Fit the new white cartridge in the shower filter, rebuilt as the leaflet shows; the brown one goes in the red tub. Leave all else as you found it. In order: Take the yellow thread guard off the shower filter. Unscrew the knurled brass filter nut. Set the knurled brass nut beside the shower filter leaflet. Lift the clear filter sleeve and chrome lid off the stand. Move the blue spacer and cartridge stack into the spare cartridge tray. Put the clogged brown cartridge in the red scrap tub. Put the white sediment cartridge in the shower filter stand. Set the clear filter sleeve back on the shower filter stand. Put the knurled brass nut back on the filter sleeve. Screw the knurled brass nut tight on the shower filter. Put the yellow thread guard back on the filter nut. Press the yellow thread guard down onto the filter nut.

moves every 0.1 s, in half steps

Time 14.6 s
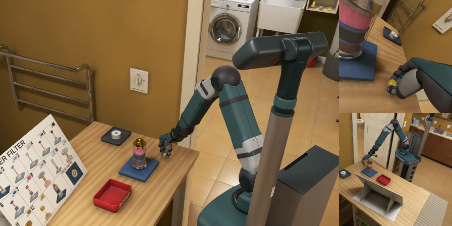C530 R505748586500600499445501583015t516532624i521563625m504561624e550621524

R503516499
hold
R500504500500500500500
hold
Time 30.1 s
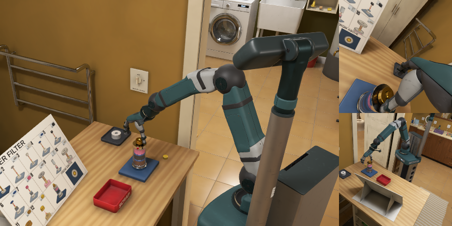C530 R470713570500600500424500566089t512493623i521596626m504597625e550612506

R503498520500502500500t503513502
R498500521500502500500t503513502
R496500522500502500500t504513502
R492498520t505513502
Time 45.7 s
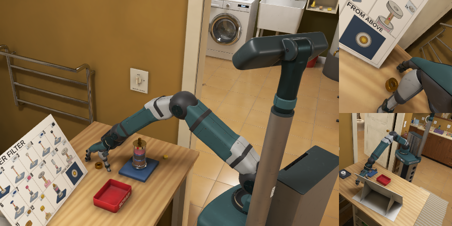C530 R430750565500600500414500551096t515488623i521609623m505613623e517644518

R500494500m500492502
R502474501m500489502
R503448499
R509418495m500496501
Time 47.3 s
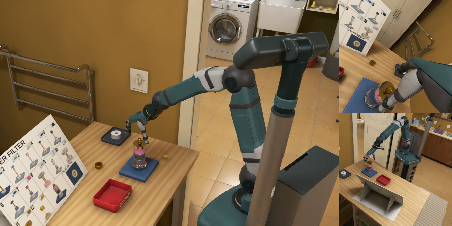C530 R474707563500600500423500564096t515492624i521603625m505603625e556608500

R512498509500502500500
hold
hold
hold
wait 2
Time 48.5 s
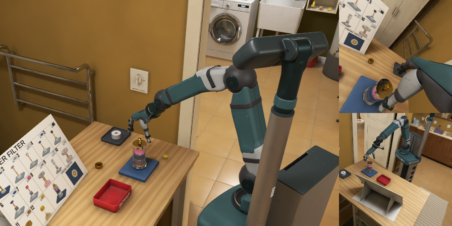C530 R476707564500600500424500565096t515492624i521602625m505602625e557608500

R500526500t500512500
R499546502t500504500i500497500m499500500
R499560502t500505500i500498500m500499500
R500560500t500501500i500499500
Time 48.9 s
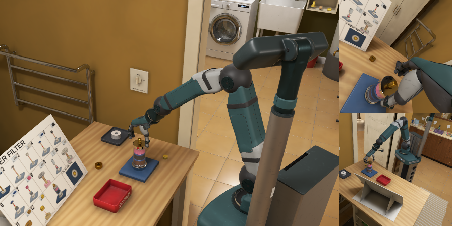C530 R476716564500600500424500565079t515501625i521594626m504596625e553610503

R500548500t500509500i500493500m500494500
R500528500t500513500i499491500m500494500
R500512500t500518499i499488500m500493499
Rt500495500i500502500m500499500
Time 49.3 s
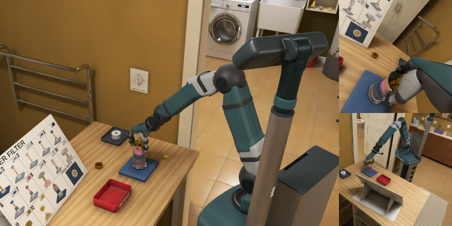C530 R476723564500600500424500565060t515511625i521583626m504589625e550612505

Rt500491500
Rt500489499i501508499
Rt500504500i500495500m500494500
Rt500510500i500489500m500488500
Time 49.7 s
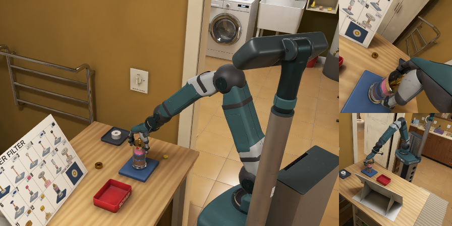C530 R475723564500600500424500565070t515504624i521588625m504589625e550612505

Rt500512500i500487500m500488500
Rt500510500i500495500m500495500
Rt500499500i500499500m500500499
Rt500506499i500496499m500498499
Rt501513499i499491499m500495499
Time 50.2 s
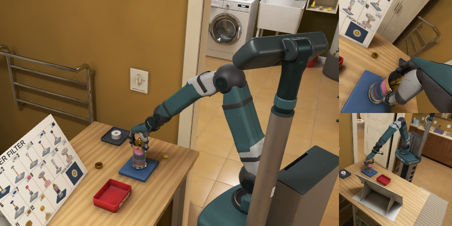C530 R475723564500600500424500565055t515510624i521580625m504580625e550612505

Rt501518498i499489498m500494499
hold
Rt501518498i500487499m500493499
hold
hold
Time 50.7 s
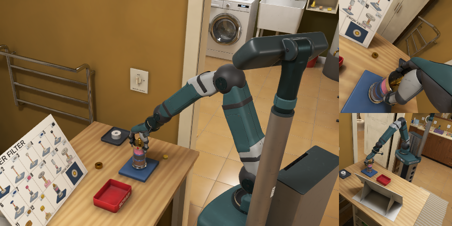C530 R475723564500600500424500565053t515511624i521579626m504578625e550612505

R500478500
R500454500
R502434501
R502426501
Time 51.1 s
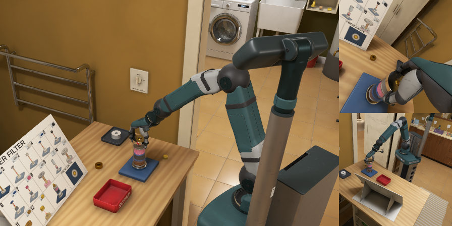C530 R476715564500600500424500565053t515511624i522579626m504578625e554610502

R500422500
R500422500
R500422500
R500422500
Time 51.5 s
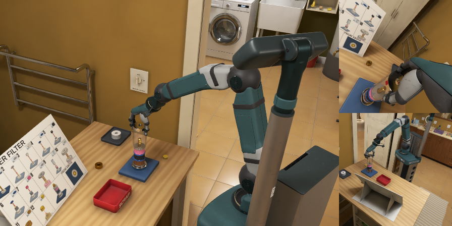C530 R476698564500600500424500565053t515511624i522579626m504578625e560607497

R496420499
R489426496500498500500
R461458480500492500500
R430498465500486500500
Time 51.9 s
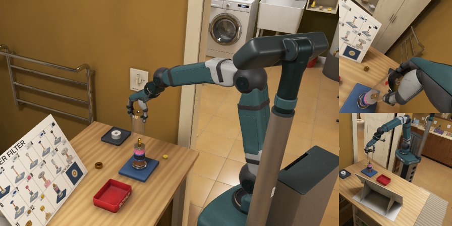C530 R472684563500600500422500563053t515511624i522579626m504578625e563606494

R416532462500484500500
R417550460500484500500
R423562461500484500500
R427570462500486500500
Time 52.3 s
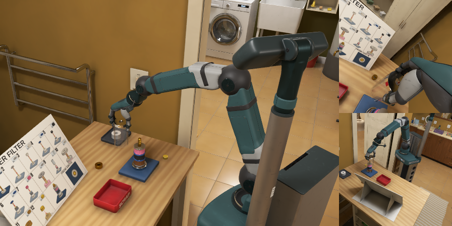C530 R455694555501600500415501553053t515511624i522579626m504578625e551610499

R434578465499488502500
R444586469499490502500
R456592476
R466596482499494502500
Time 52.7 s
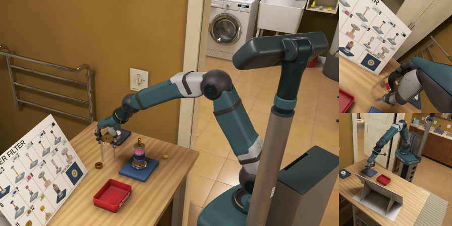C530 R443711549501600500412501547053t515511624i522579626m504578625e539617502

R480594490
R490584494
R497562497
R501538498
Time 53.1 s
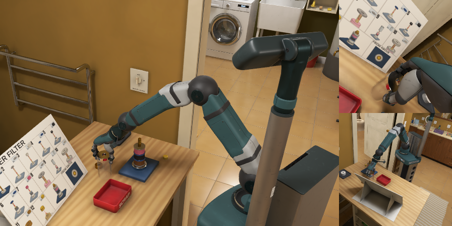C530 R440729548501600500411501545053t515511624i522579626m504578625e530624506

R503516499
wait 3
R500502500t500509499i499494499m500497499
Rt500501500i500499500m500499500
R500500500t500498500i500502500m500502500
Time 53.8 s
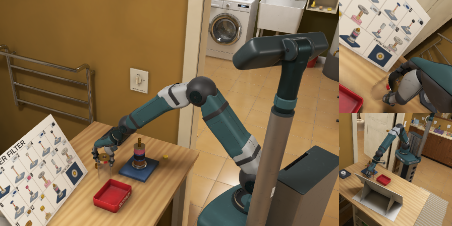C530 R440731547500600500411500546055t515510624i521579626m504579625e529624506

Rt500496500i500504500m500504500
Rt500491500i500513500m500513500
Rt500488500i500515500m500514500
Rt500493500i500510500
